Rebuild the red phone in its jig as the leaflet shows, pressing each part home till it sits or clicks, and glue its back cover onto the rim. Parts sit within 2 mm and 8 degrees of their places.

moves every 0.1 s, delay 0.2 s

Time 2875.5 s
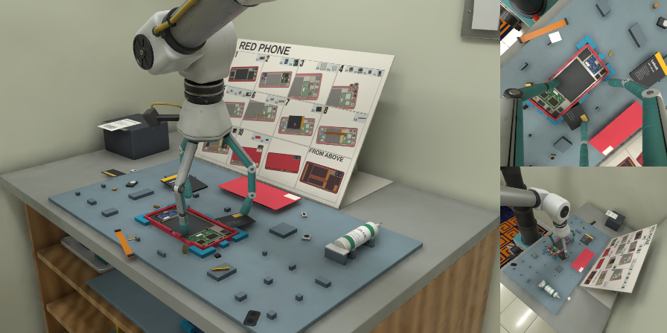C520 R484595448496599514546489588115t500437700i555531700m444534700e516480362

Rm501498500
hold
hold
R498505499
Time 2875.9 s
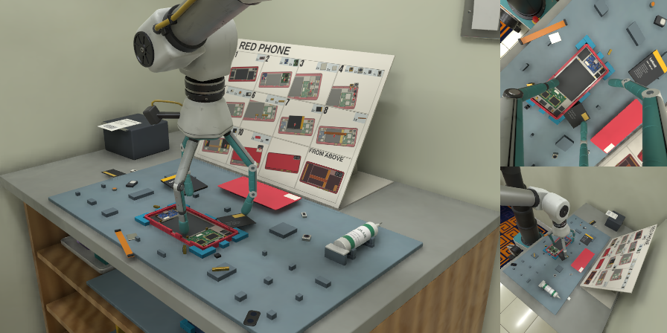C520 R484594448496599515547489587115t500437700i555531700m444533700e516479361

R498509499501500499500
R497510500500497499500
R496507501500494500500
R496507501t500499500
hold
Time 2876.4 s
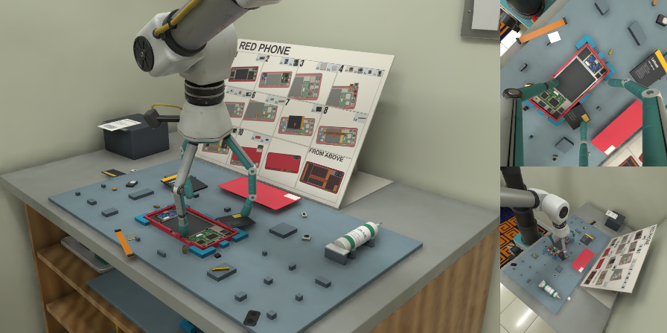C520 R484595448496599515547489588115t500437700i555531700m444532700e516480362

Rm501500500
Rm501501500
hold
Rm502501500
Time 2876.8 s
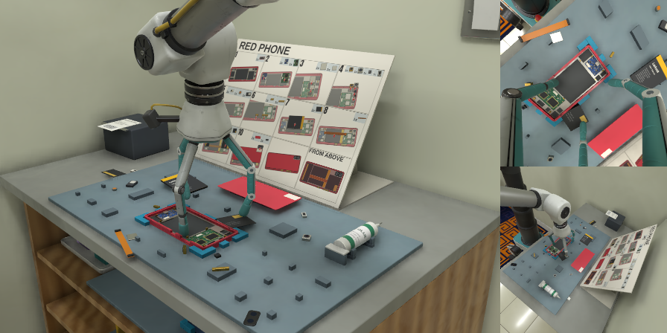C520 R483596449495599514543490590115t500436699i555531700m444531699e516480363

hold
hold
Rm502501501
hold
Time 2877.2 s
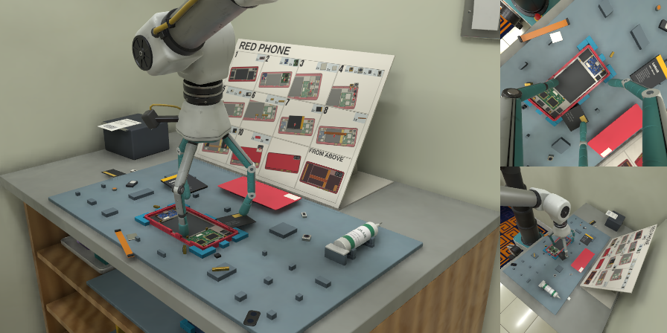C520 R483595449496599514543489590116t500436699i555531700m444532698e516480363

hold
Rm502502502
Rm503502502
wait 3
Rt500501500
R499506499
R500501498501502501500m503502502
R501496498501505501500e501496497
R501495498
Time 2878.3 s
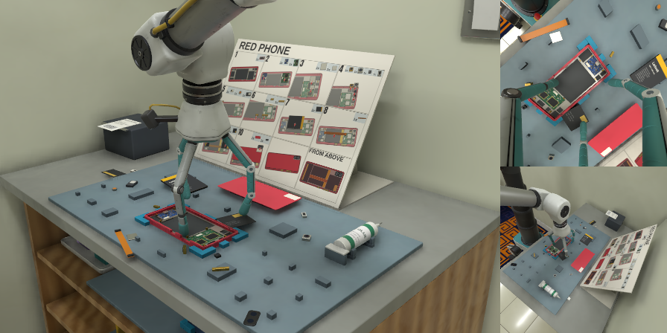C520 R483595448497599514543489590115t500436699i555531700m444532699e516480363

hold
Rt500499500m499499499
R498500499m498499499
Rm498499499
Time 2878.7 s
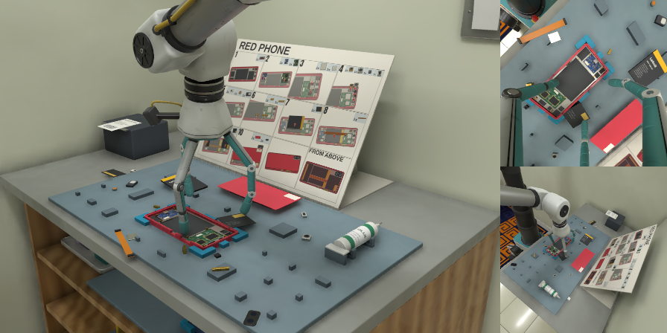C520 R484594448497599515547489587114t500437699i555531700m447534701e516479362

hold
R498503499
R498508499
R497510500500499500500
R496509501500496500500
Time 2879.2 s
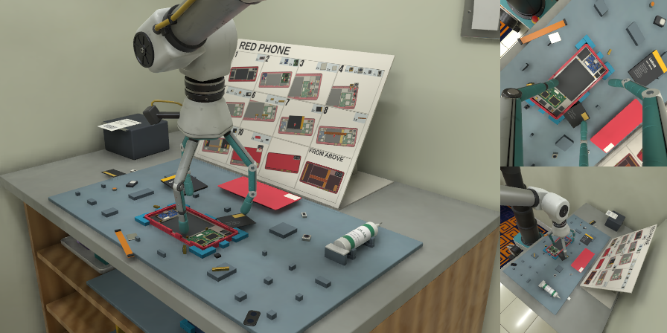C520 R484594448496599515547489587115t500436699i555531700m445532700e516479361

R496507501500494500500
hold
Rt500501501
hold
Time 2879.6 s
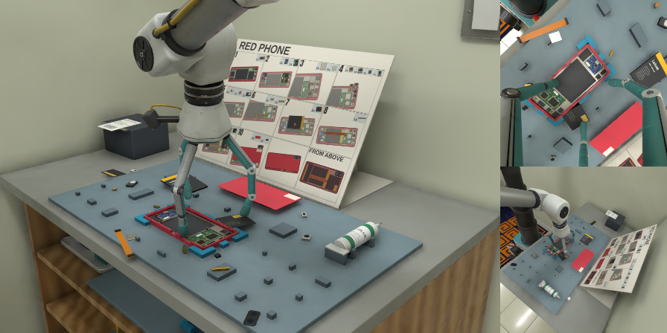C520 R483596448496599514544489589115t500435699i555531700m444532700e516480363

R498506499501500500500m501500500
hold
hold
hold
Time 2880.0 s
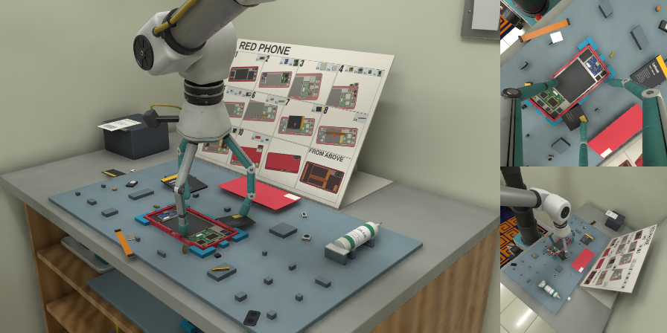C520 R483596449496599514543489590116t500435699i555531700m444532699e516480363

Rt500502501
Rt500503501
hold
Rt500503500m501500501
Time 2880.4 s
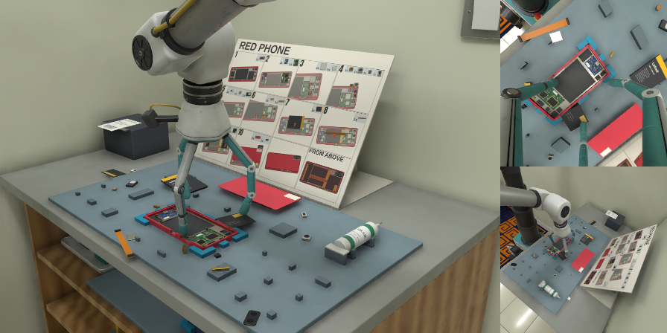C520 R483595449496599514543489590116t500435700i555531700m444532699e516480363

hold
Rt500504500m502500502
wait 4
R499504498501501502500
R500498497501504502500
R501496497501505502500
R500496498501504501500
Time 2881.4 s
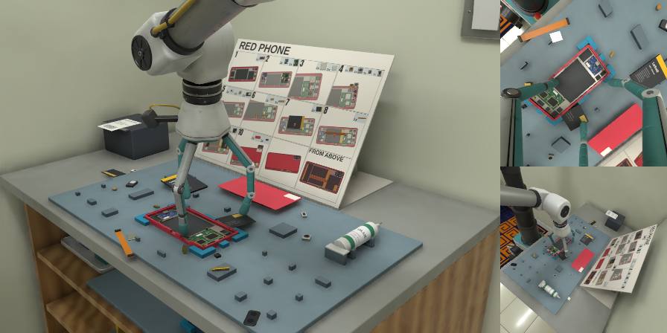C520 R483595449497599514543489590115t500436699i555531700m445532700e516480363

R499497498t500498500m499499500
R498499499500501500500m499500499
Rt500498500m499500499
R498500500
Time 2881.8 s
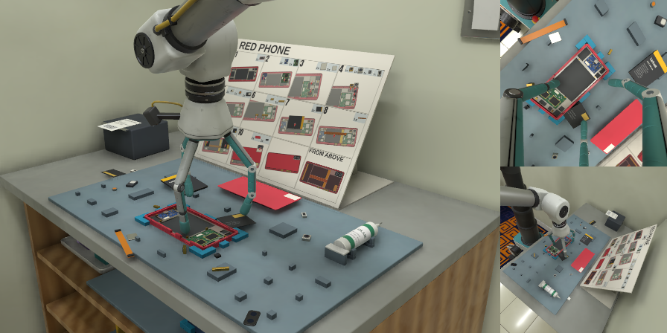C520 R484594448496599515547489587113t500438700i555531700m446532701e516479361

R498501500
R498505500
R498509500500499499500
R497510500500497499500
R496507501500494500500
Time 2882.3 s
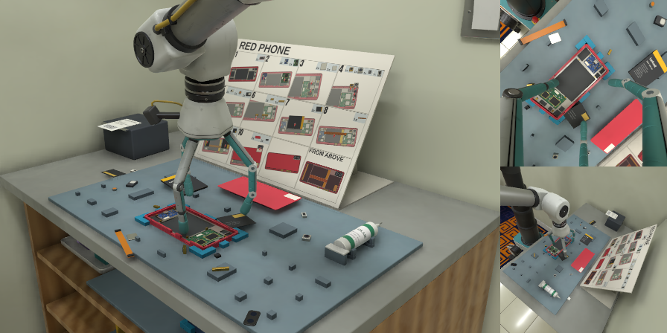C520 R484594448496599515548489587114t500436700i555531700m445532700e516480361

hold
Rt500499500
hold
hold
